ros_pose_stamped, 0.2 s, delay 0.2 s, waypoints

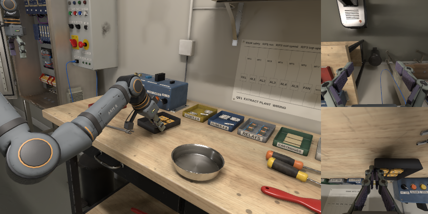R 586 -399 32, 62 -8 -78, 13 99 0, 2. L 402 337 219, 0 0 -100, 0 100 0, 106. Camera -7 -849 382, 75 57 -34, 62 -78 5
right_pose: {position: {x: 0.5863, y: -0.3990, z: 0.0319}, orientation: {x: 0.062, y: 0.941, z: -0.022, w: 0.333}}
right_gripper: {position: 0.0020}
left_pose: {position: {x: 0.4019, y: 0.3366, z: 0.2193}, orientation: {x: 0.000, y: -1.000, z: 0.000, w: 0.001}}
left_gripper: {position: 0.1060}

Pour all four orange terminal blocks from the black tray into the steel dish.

right_pose: {position: {x: 0.5740, y: -0.4390, z: 0.0936}, orientation: {x: 0.026, y: 0.954, z: -0.011, w: 0.297}}
right_gripper: {position: 0.0000}
left_pose: {position: {x: 0.4018, y: 0.3367, z: 0.2196}, orientation: {x: 0.000, y: -1.000, z: 0.000, w: 0.001}}
